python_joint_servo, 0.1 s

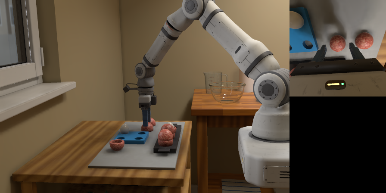R joints 33 41 96 0 42 -33, 542 -308 52, 0 0 -100, 1 -100 0, 68. Torso joints 556. Base. Camera 266 1190 440, 18 -97 -18, -98 -18 -4
arm.servo_j([0.568, 0.720, 1.679, -0.002, 0.738, -0.581])
arm.gripper.move(0.068)
torso.move(0.556)
base.move(0.000, 0.000, 0.000)

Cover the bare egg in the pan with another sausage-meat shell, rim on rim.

arm.servo_j([0.567, 0.750, 1.685, -0.002, 0.701, -0.580])
